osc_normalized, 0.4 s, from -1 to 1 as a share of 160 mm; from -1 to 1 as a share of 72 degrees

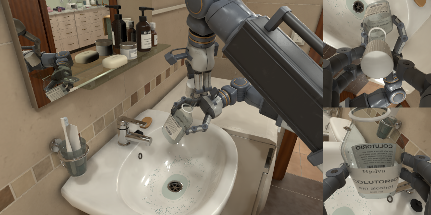R 615 -165 1030, 58 78 -23, 78 -45 43, 63, tips 0 -44 145, 12 37 146, -12 36 146. L 566 -122 1170, 15 -36 -92, 61 -70 37, 26, tips 0 24 144, 12 -22 146, -12 -17 146. Camera 401 440 1420, 37 -80 -48, -90 -43 0

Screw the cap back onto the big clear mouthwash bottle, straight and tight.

[0.000, 0.000, 0.000, 0.000, 0.000, 0.000, 0.23, 0.000, 0.000, 0.000, 0.000, 0.000, 0.000, 0.000, 0.000, 0.000, -0.011, -0.035, -0.046, 0.011, -0.010, 0.000, 0.83, 0.000, 0.000, 0.000, 0.000, 0.000, 0.000, 0.000, 0.000, 0.000]
